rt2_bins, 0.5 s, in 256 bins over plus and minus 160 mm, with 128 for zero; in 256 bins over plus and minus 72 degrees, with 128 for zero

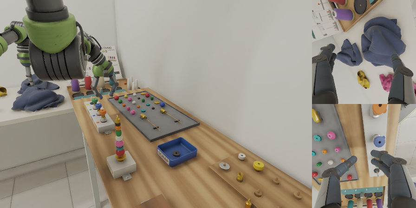R 490 -7 110, 0 0 -100, -78 63 0, 32, tips 0 -25 145, 12 24 146, -12 24 147. L 520 467 148, 49 27 -83, -80 -25 -55, 126, tips 0 75 145, 12 -74 147, -12 -74 147. Base. Camera -157 -542 419, 84 37 -40, 41 -91 1

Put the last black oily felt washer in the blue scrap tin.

0 148 202 116 128 128 137 191 128 128 128 128 128 128 128 128 128 128 128 128 128 128 128 0 128 128 128 128 128 128 128 128 128 128 128 128
